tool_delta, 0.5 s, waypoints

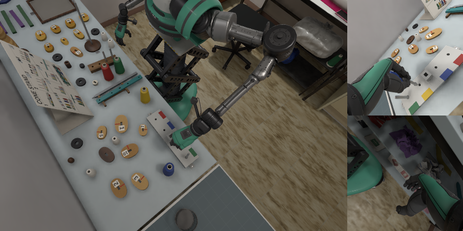R -259 1074 1068, 22 94 27, -56 35 -75, 60, tips 15 9 124, 21 84 125, 4 85 125, -12 85 122, -28 86 109. L 81 817 245, 0 100 0, 92 0 39, 0, tips 16 -38 124, 24 -51 126, 6 -54 126, -10 -42 58, -22 -41 52. Base. Camera 1698, 7 91 41, 100 -7 0

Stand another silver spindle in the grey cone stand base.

R500500500500500500499t500500500i500501500m500500500r500499500 L504504505504501500500t499493498i500502499m500506497r500500500l500500500 B500500500
